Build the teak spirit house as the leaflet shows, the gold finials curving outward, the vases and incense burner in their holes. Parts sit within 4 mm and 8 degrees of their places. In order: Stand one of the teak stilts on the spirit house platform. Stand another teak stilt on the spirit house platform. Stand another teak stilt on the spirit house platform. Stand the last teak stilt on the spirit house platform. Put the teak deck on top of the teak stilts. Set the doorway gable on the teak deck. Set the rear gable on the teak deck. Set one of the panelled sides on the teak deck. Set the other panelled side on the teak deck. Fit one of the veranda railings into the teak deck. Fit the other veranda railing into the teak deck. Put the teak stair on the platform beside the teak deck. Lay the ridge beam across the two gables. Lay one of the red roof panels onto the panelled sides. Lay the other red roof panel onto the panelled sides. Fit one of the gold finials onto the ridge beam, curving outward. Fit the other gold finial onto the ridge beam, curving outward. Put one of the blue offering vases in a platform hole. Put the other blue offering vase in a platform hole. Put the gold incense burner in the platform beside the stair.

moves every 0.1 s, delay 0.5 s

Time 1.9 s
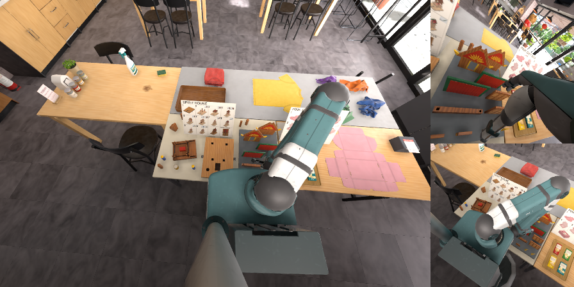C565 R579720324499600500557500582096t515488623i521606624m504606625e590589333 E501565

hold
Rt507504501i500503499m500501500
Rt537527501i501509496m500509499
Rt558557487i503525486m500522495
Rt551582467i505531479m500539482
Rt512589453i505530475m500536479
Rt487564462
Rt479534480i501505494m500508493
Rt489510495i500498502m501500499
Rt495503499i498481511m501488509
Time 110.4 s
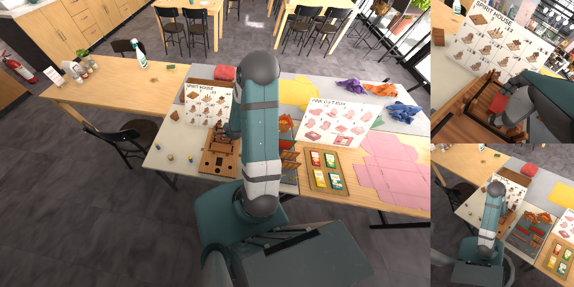C558 R511688384477597504516499599053t515513624i521581626m504581625e525551333 E483558

R500495500
hold
hold
hold
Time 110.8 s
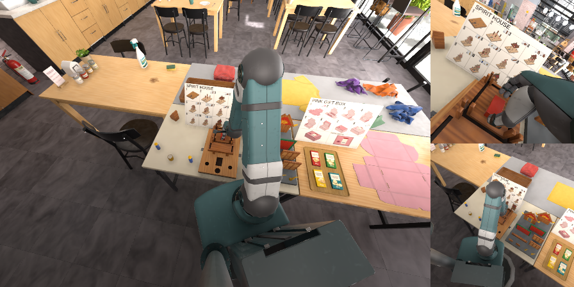C558 R511683384477597505516499599053t515513624i521581626m504581625e525547329 E483558

Rt515506501i501510499m500504501
Rt542529493i502529494m500520502
Rt553552477i504548484m500543497
Rt538568460i505549475m500560482
Rt505566454i503530482
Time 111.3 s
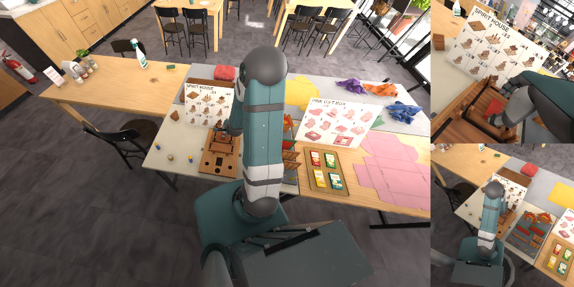C558 R511681384477597504516499599053t515513624i521581626m504581625e525546328 E483558

Rt484546468i502513490
Rt485522485i501507493m500511490
Rt493506497i500496502m500503497
Rt501499501i498473511m501484509
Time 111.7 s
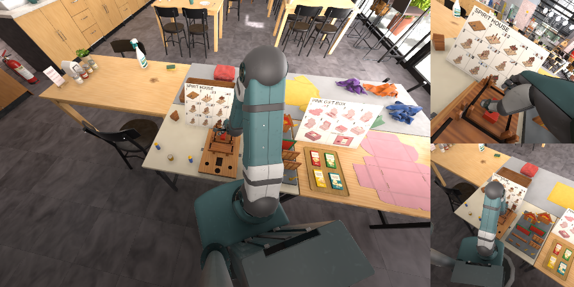C558 R511681384477597504516499599053t564547613i524618617m504611627e525546328 E483558

Rt503496503i497451510m501456513
Rt505494504i497451501m501443504
Rt505495504i499467493m500455494
Rt504497501
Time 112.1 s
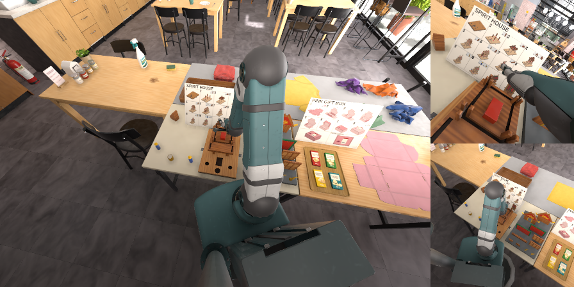C558 R511681384477597504516499599028t559602575i527641600m504649607e525546328 E483558

Rt502498501i500495497m500492496
Rt500499500
Ri499492495m500490494
Ri500493495m500493495
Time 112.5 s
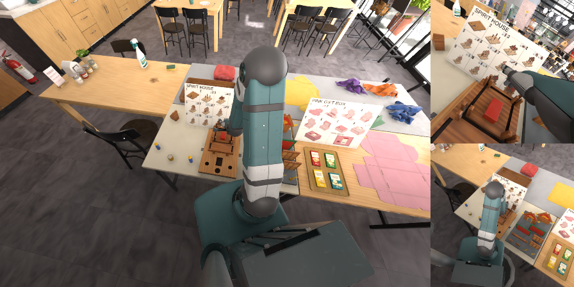C558 R511681384477597504516499599000t563597579i523585608m505592615e525546328 E483558

Rt498501500i500493495m500492495
Rt497502500i500494497m500493496
Rt494503499i500493496m500492496
Rt502499500i500498500m500498500
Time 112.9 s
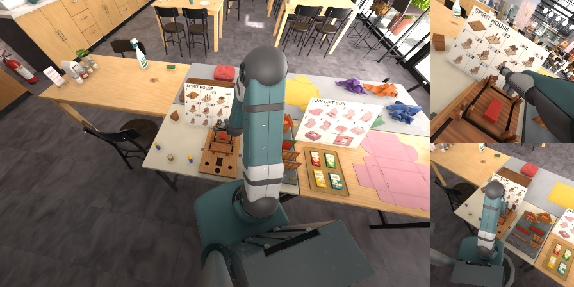C558 R511681384477597504516499599000t564596579i523579604m505582610e525546328 E483558

Rm500501502
Rt504498501
hold
Rt506494502
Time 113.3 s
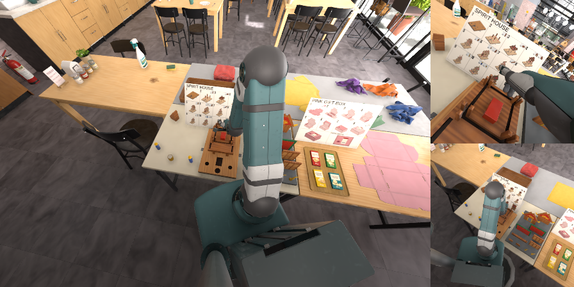C558 R511681384477597504516499599000t562597579i523570599m505573604e525546328 E483558

Rt503490505
Rt505489505
Rt519476508
Rt527465507
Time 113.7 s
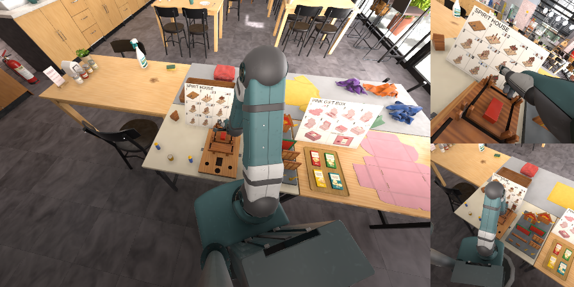C558 R511681384477597504516499599000t564595580i523569599m505572605e525546328 E483558

Rt524463506
Rt513466505
Rt504469507
Rt501470505
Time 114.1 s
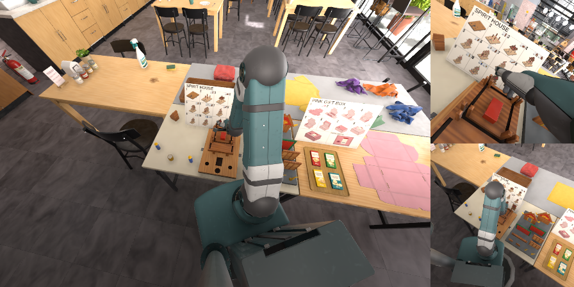C558 R511681384477597504516499599000t578578588i523570599m505572605e525546328 E483558

Rt499471504
Rt494473505
Rt491473504
Rt488476505
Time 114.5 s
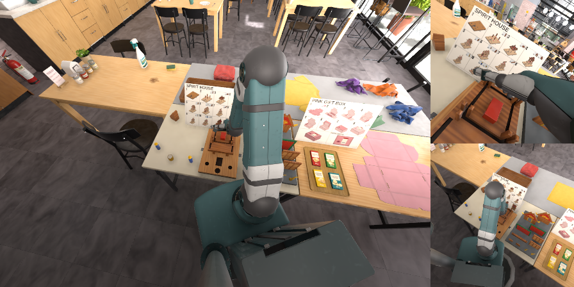C558 R511681384477597504516499599016t596540594i523570599m505572605e525546328 E483558

Rt486483506
R505498501498500499500t487490506
R512497503496501498500t484495508
R524494505493501496500t482497509
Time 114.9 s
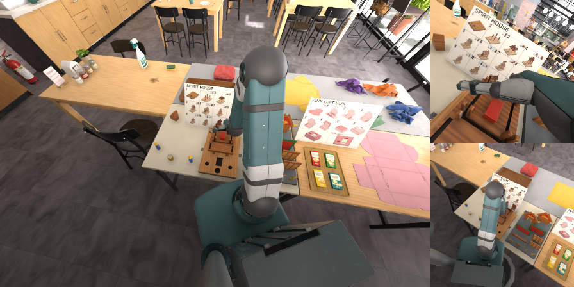C558 R511681384477597504516499599050t590506601i523570599m505572605e525546328 E483558

R535491508491500493500t481497508
R545488510488500493500t481498507
R551487511485500493500t481499506
R554486512484499494500t480500505
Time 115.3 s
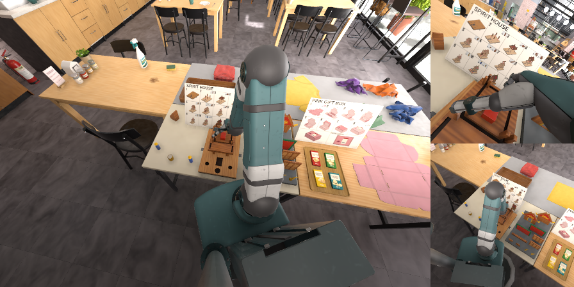C558 R514680385479598502517502598067t574489609i523570599m505572605e527545327 E483558

R556485512484498495500t480500504
R556485512484497497500t480501503
R556486511484497498500t480501502
R557487511485496500500t484502501
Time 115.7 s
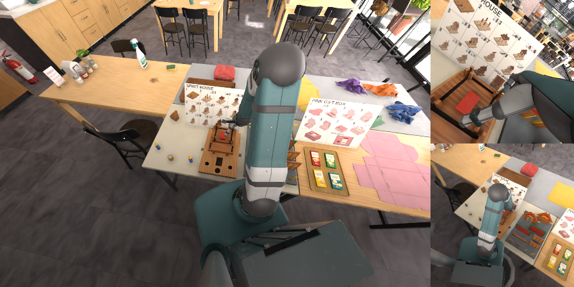C558 R532676388489598485518517597070t550486618i523570599m505572605e534543324 E483558

R555487511485495501500
R549488510487495502500
R541490509489496503500t499500500
R529493506492497502500
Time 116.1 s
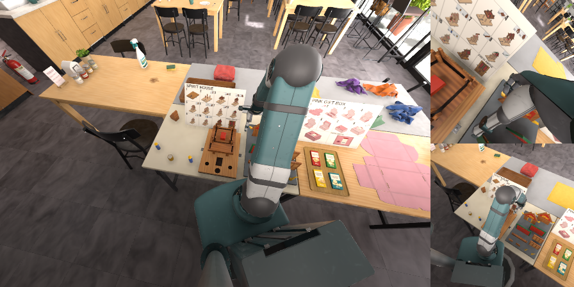C558 R555669393494592461516539591070t525486623i523570599m505572605e544546326 E483558

R517496503496498502500
R507498501
R502499500499500500500
R500500500500500500500
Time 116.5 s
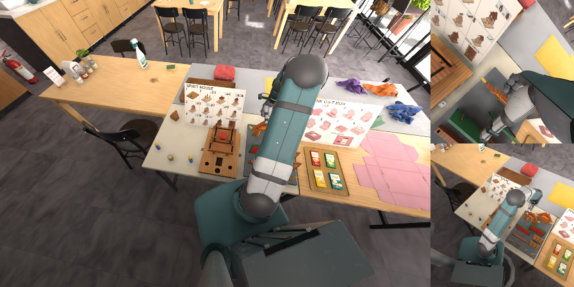C558 R576663397495582443509557582068t515488623i523570599m505572605e554555333 E483558

hold
hold
Rt500511501
Rt499520502
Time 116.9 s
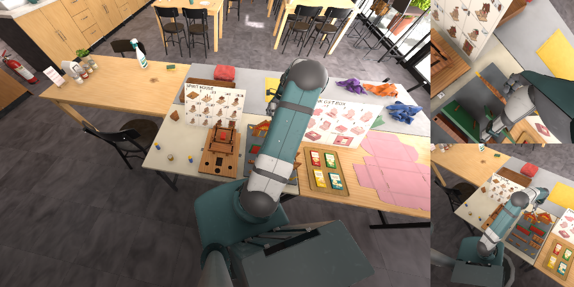C558 R581662398495580440506561579068t515488623i523570599m505572605e557558335 E483558

Rt499532502
Rt500531500
hold
hold
hold
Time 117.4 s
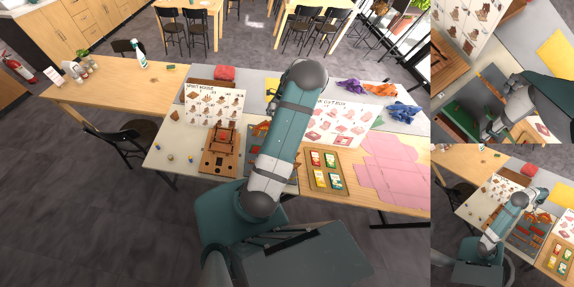C558 R581662398495580440506560579063t515493624i523570599m505572605e557558335 E483558

hold
hold
R500504501
R499510502
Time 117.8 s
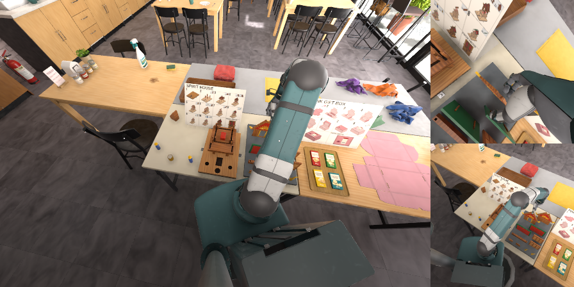C558 R581662398495580440506560579030t515526625i523570599m505572605e557558335 E483558

R499518501
R499524500
R500524500
R500521500
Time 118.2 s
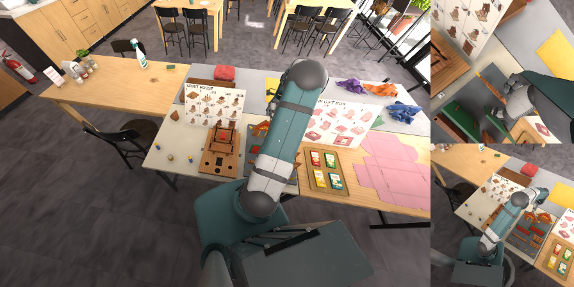C558 R581663398495580440506560579028t515528625i523570599m505572605e557558336 E483558

R500515498
R500510497
R500504498
hold
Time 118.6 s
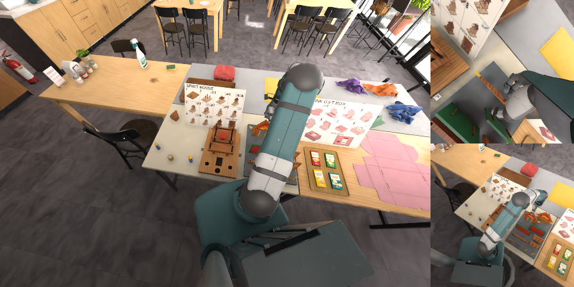C558 R580672398495580440506561579028t515528625i523570599m505572605e558562339 E483558

hold
Rt500508500
Rt502522494
Rt503525492
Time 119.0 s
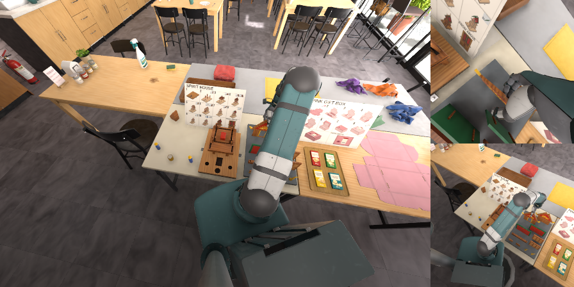C558 R580677397495580440506560579028t515528625i523570599m505572605e558564340 E483558

Rt504525490
Rt504517492
hold
Rt504515491
Rt504520486
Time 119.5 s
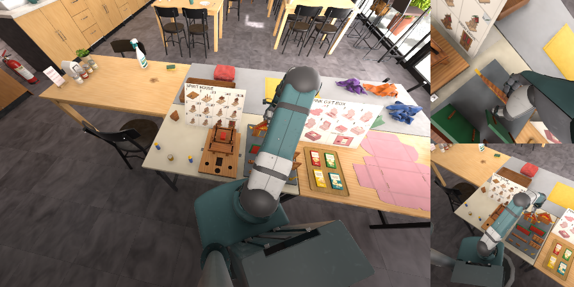C558 R580677397495580440506560579015t516541622i523570599m505572605e558564340 E483558

Rt505521484
Rt505521483
Rt504521482m500498500
Rt504521483
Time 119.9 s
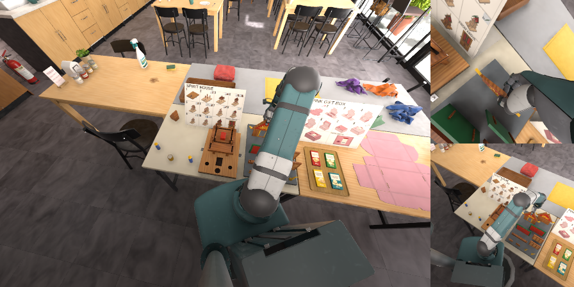C558 R580677397495580440507560579001t519556617i523571599m505573605e558564340 E483558

hold
R499497500
R499492500
R500487500
R501484500
R500484500
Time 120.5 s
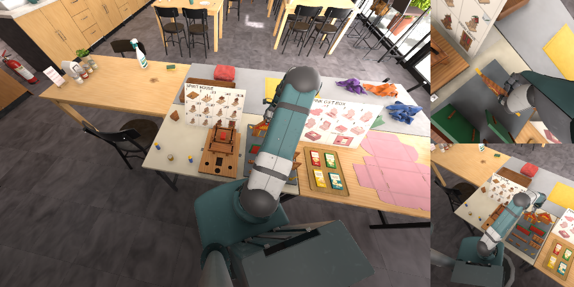C558 R580677397495580440507560580001t519558616i523573598m505575605e558564340 E483558

R500486500
R500491500
R500495500
R501498500
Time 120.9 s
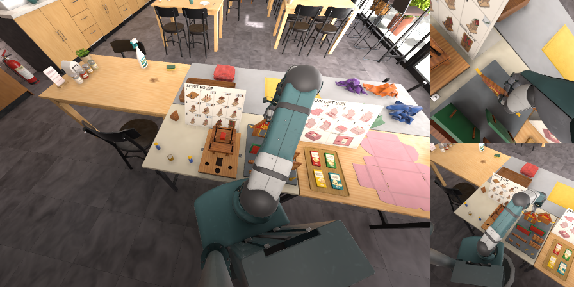C558 R580673397495580440506560579001t519558616i523573599m505575605e558562338 E483558

hold
R499499500
R499499500
hold
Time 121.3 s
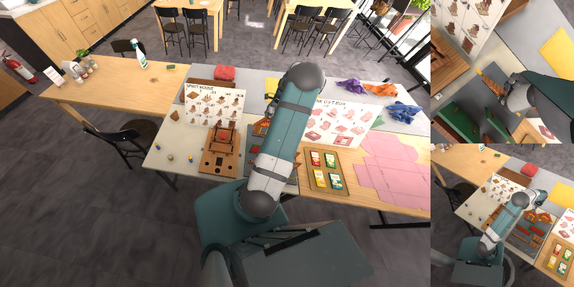C558 R580668397495580440506560580001t519558616i523573599m505575605e557560337 E483558

hold
R500494500501501500500
R498487499
R494477497500501500500
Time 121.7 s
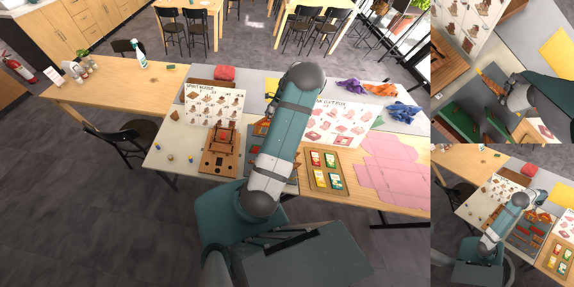C558 R580667397495580440506560579001t519558616i523573599m505575605e557560337 E483558

R489467496500502500500
R479462492500503500500
R468462488
R460466485500502500500
